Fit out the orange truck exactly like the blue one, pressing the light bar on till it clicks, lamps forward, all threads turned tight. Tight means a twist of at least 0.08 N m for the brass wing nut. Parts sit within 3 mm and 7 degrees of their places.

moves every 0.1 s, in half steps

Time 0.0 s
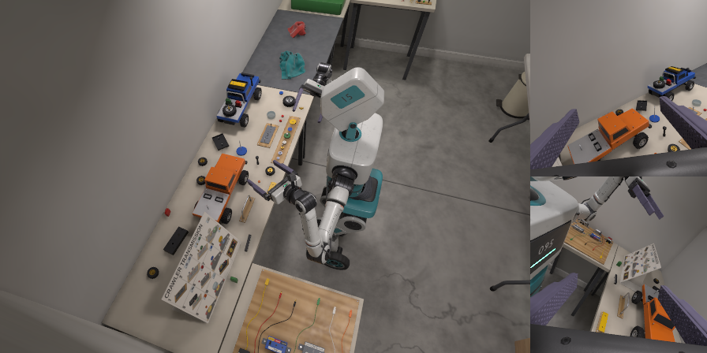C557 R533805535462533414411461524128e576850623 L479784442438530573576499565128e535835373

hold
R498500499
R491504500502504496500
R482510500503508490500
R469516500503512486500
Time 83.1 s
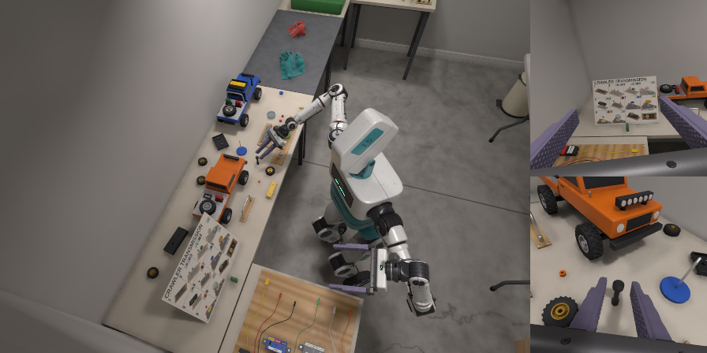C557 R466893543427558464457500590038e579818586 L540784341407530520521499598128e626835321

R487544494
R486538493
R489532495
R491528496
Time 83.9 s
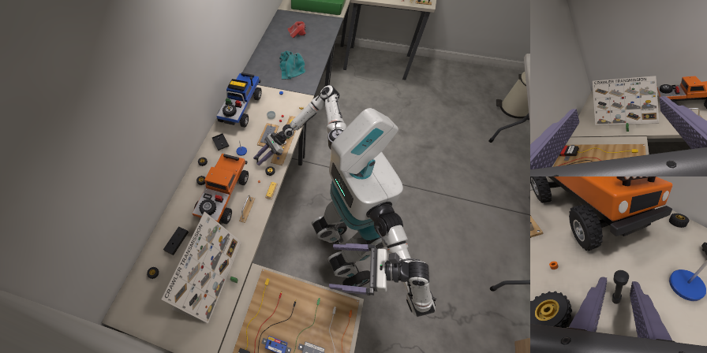C557 R462904541427558464457500590038e569821587 L540784341407530520521499598128e626835321

hold
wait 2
R500500500500500500462
hold
hold
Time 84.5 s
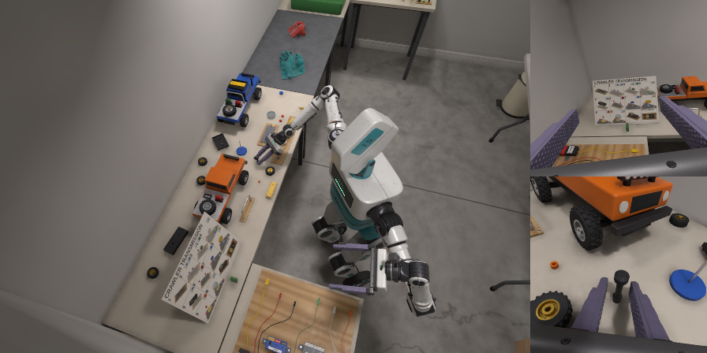C557 R462903541427558464457500590034e569821587 L540784341407530520521499598128e626835321

hold
hold
hold
R500490500
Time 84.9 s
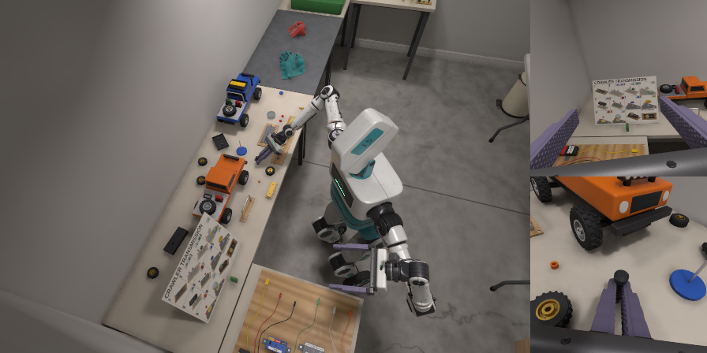C557 R462903541427558464457500590009e569821587 L540784341407530520521499598128e626835321

R498474499
R496452494500498500500
R490430484500494500500
R485412477500490500500
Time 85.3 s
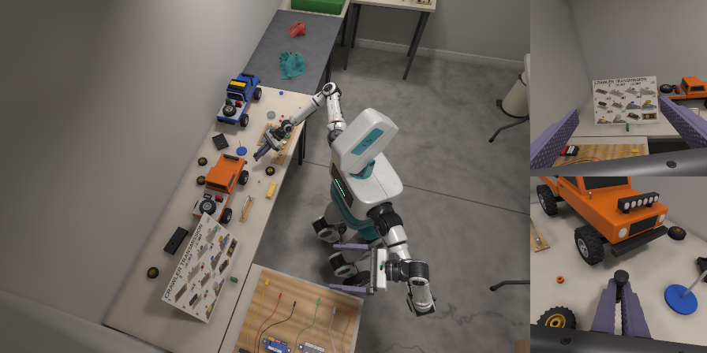C557 R461891539428558462454500589009e571816587 L540784341407530520521499598128e626835321

R482398473500488500500
R478394467500488500500
R473398460500488500500
R464414447499488502500
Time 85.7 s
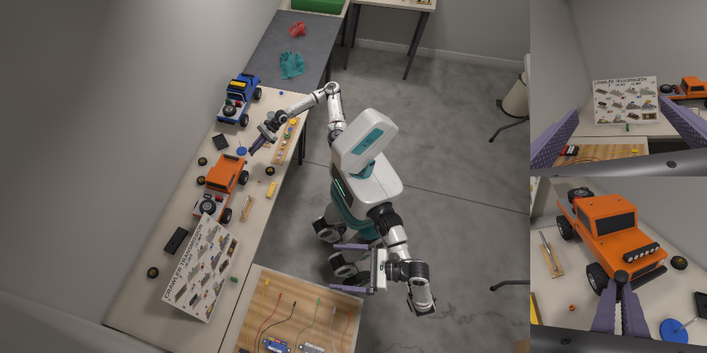C557 R455868531432559456446500584009e571814587 L540784341407530520521499598128e626835321

R451440436499488502500e436518500
R443466425499488502500e418526496
R434486417499488502500
R437500420500490500500
